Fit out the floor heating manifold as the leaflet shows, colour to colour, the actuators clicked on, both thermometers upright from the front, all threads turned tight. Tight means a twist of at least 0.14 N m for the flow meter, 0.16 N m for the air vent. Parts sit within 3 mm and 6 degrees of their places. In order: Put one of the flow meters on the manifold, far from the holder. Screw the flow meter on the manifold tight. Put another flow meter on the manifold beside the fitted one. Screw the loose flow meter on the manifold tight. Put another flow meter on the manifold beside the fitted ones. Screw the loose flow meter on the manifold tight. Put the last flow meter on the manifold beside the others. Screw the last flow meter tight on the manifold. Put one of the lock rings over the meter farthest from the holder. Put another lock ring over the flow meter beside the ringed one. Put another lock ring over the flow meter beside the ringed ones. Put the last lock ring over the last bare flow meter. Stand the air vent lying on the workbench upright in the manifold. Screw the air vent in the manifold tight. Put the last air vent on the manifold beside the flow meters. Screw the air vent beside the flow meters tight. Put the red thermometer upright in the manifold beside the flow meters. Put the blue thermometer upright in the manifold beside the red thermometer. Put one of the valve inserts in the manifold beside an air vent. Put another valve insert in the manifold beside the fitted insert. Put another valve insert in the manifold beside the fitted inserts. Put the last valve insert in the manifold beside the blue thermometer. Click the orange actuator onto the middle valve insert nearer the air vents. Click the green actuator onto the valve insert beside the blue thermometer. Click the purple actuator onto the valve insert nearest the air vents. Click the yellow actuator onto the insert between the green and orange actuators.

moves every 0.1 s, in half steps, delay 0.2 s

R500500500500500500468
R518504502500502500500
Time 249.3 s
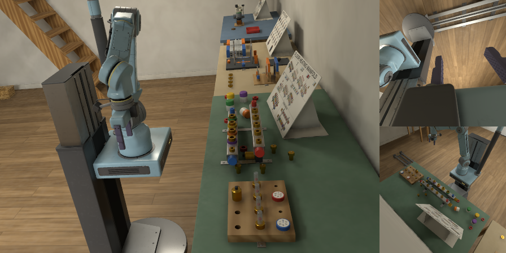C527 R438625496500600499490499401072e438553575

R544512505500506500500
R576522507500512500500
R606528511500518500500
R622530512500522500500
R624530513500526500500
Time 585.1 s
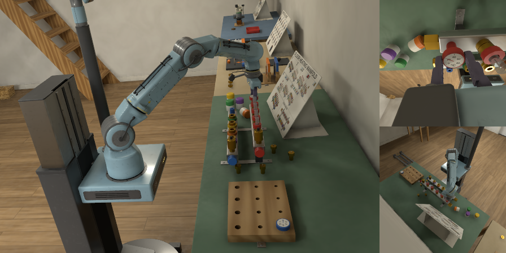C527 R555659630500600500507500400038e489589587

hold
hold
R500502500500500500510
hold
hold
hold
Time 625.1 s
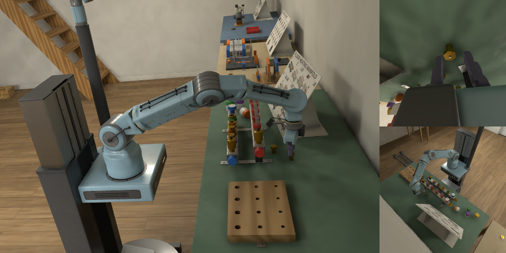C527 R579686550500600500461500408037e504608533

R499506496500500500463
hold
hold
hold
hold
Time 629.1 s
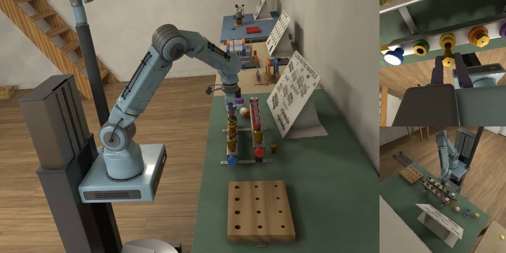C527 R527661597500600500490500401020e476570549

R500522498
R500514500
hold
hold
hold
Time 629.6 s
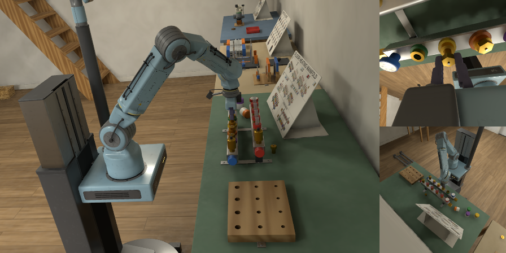C527 R527666597500600500490500401020e478571549

R500510500
R500520500
R500522500
R500518500
R500510500
hold
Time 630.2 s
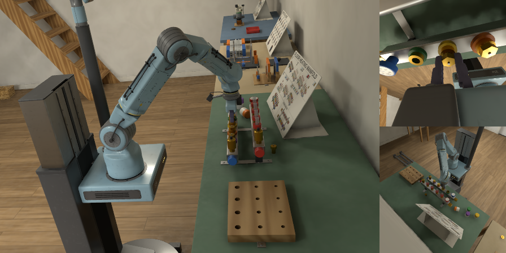C527 R527669597500600500490500401020e480573550

hold
R500502500500500500510
R500502500500500500509
hold
hold
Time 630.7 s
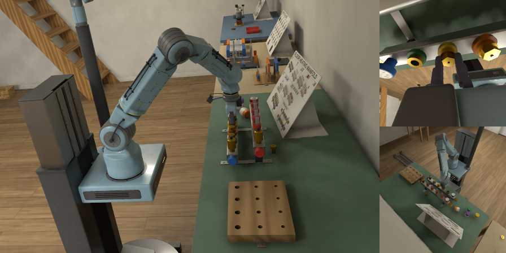C527 R527670597500600500490500401023e480573550

R500502502
R501502504
R501490506
R501470504
R505448497
R513436488
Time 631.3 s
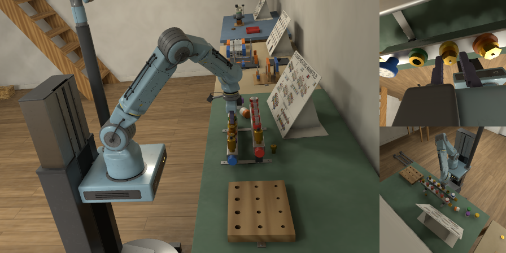C527 R527669598500600500490500401030e480573550

R532432474502502500507e482488480
R554428454e491496474
R567438440500524502500e504506480
R572456435497564505500e518514493
R572474437494592507500e528522504
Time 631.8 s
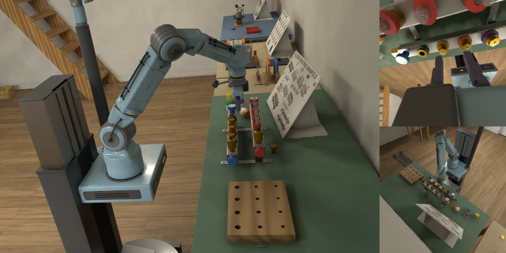C527 R536650590500600500486500401037e475569547

R565490442493602507500e533526509
R555502450491600506500e535528511
R550510453489600506500e536530513
R550520455489602504500e538536514
R545528458487602504500e538538512
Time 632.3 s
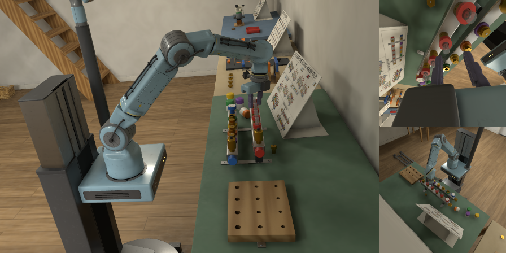C527 R553645574493600498415493448037e482575547

R538534463487600504500e538540512
R533544466485600503500e536540513
R527556469483600505500e536544513
R524566474481600502500e534544513
R517576479479598502500
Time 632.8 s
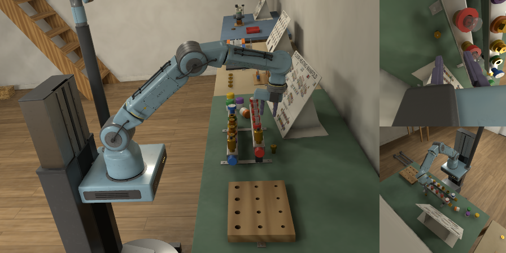C527 R564655563486599495410489542037e492586551

R509582485481590502500
R502576492486568499500
R497560495492538498500
R495536497496514499500
R498514500
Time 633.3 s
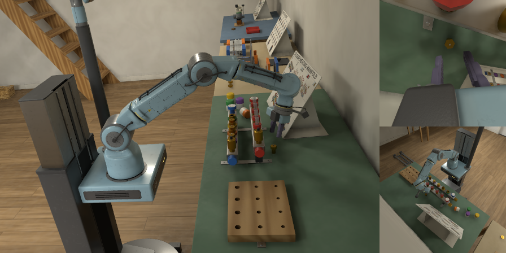C527 R567675559480598494467499594037e501597555

R500502502500500500500
hold
R500500500
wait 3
R494504499500528500500
R490510498500554500500
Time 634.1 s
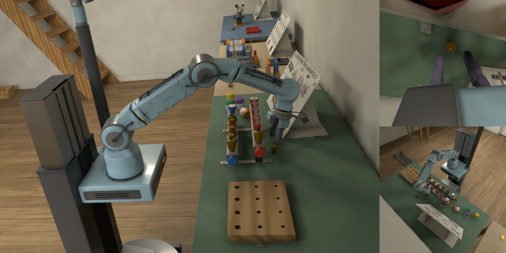C527 R567678559480598493470500595037e502599555

R491514496500546500500
R492514498500528500500e500500490
R492522500500514500500
R492532500
R494534501
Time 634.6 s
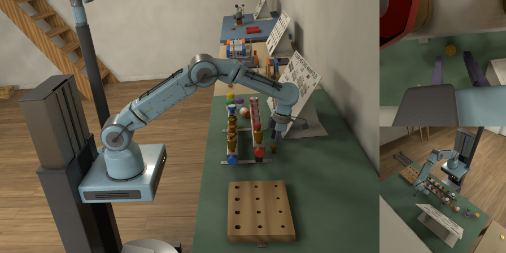C527 R565681558479598500501500600037e501598554

R496526501
R497514504
R497506504500500500463
hold
R500500500
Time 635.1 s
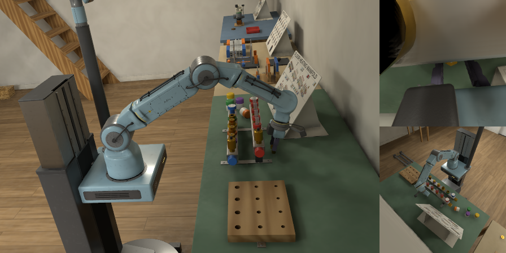C527 R563688559479598500503500600037e502600554

hold
hold
hold
hold
hold
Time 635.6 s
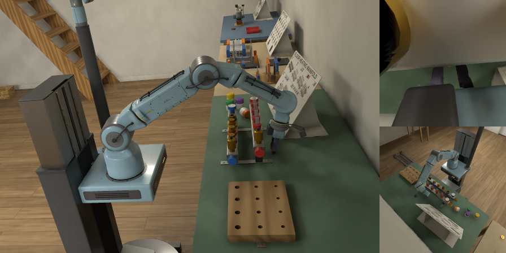C527 R563688559479598500503500600020e502600554

R500484500
R500468500500498500500
R500452502502488498500
R500436502505472495500
R499410506510450492500
R496388511512430490500e461444482
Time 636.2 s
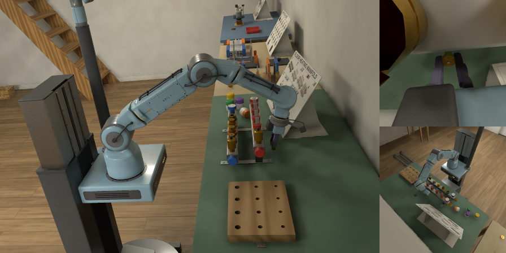C527 R563682559480598500499499600020e501597554

R490382518513414488500
R485386525513406488500
R476396540511400488500
R467406551509396487500
R459428563505396487500
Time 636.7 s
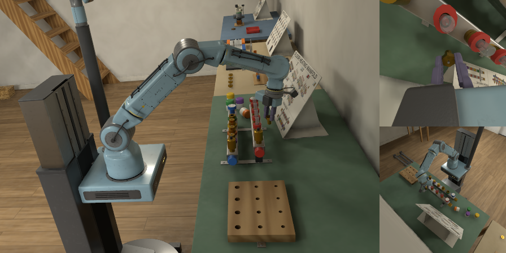C527 R561653563490599500435493576020e489582551

R452448574503396486500e446454503
R447472581498396487500e452462505
R442492584496396487500e457468510
R441514590494396489500e465476513
R439530590492398488500e476484516
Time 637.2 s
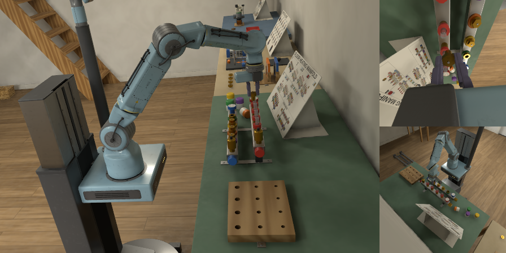C527 R549636581503600498401503485020e474568552

R441546588490402488500e486492520
R442556586488408489500e497498524
R445568579485420491500e511506529
R457570563489438492500
R472560539493460494500
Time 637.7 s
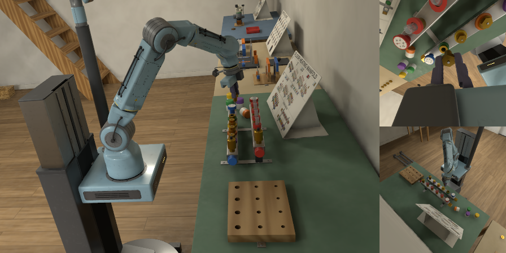C527 R533646606516599498457505410020e469564557

R486546518496480497500
R497524505
hold
hold
hold
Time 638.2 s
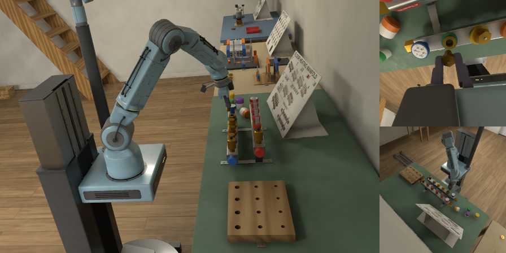C527 R526660616521598498489500401020e473567563

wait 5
R505504495
R512506492
R514508493
R509506494
R507506495
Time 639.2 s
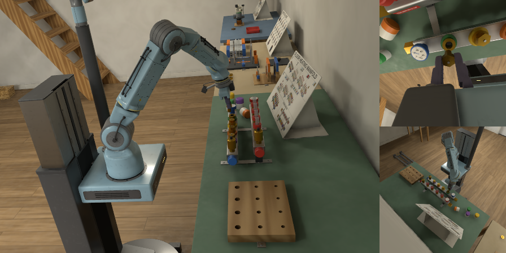C527 R527661615521598498489500401020e474568562

R505508497
R502514498
R500520500
R498514500
R498506500
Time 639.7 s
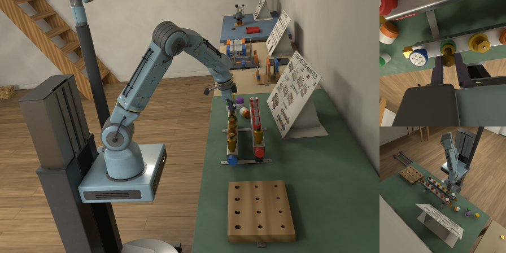C527 R529663614521598498489500401020e475569562

hold
hold
R498510500
R498520500
R498522500
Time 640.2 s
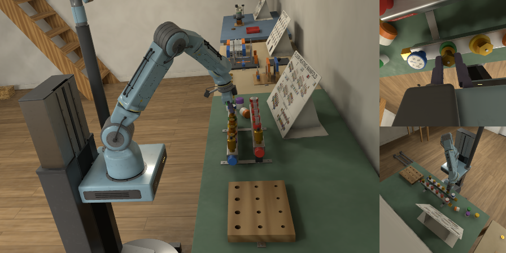C527 R529665614521598498489500401020e476570563

R498518500
hold
R498504500
hold
hold
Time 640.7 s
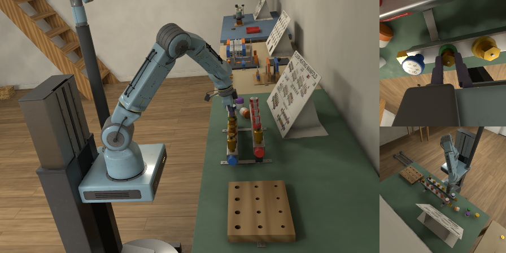C527 R529670614521598498489500401020e478572564

R498502500500500502510
R498502500500500502509
hold
hold
R500502500
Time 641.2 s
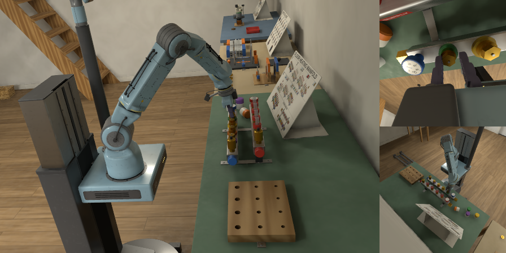C527 R529670614521598498489500401030e478572564

R499502504
R501490506
R501470506
R502456513494488499500e488492498
R504456531486468499500
R511466555478444500524
R512482574467424502500
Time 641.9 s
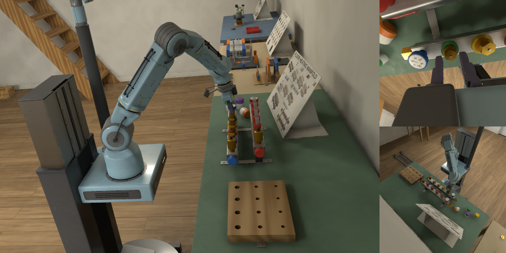C527 R529664616521598497493498400030e477571564

R512498580460414504500
R513506578458410508500
R512510570459412510500e528550573
R514516564458416514500e525554570
R514522560460420516500e516554575
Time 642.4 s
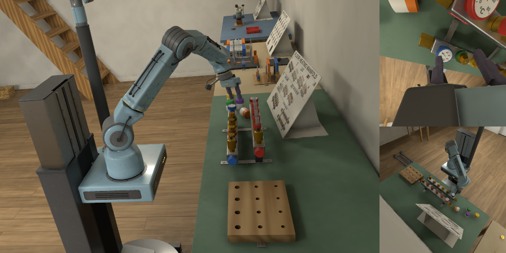C527 R533660634525595482558470424054e482578580

R512528560460422518500e509556579
R513536556461426521500
R517554546461430523500
R520568533463436521500
R516560511477460514500
